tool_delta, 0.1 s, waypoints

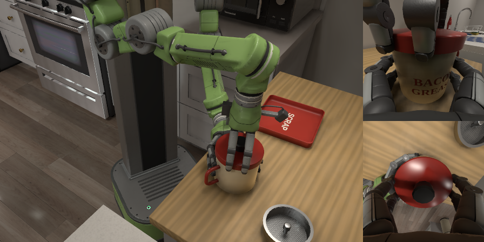R 144 550 558, -1 100 0, -21 0 -98, 107, tips 20 -61 147, 18 62 147, -18 61 147, -18 -61 147. L 145 614 563, 11 5 -99, -99 0 -11, 102, tips 18 60 147, 18 -59 147, -18 -59 147, -18 59 147. Base. Camera 662, 0 64 77, 100 0 0

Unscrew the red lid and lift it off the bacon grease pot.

R501501501500500500490t500499500i500501500m500501500r500499500 L500500500501499500486t500462497i500556491m500556491r500443491 B500501500
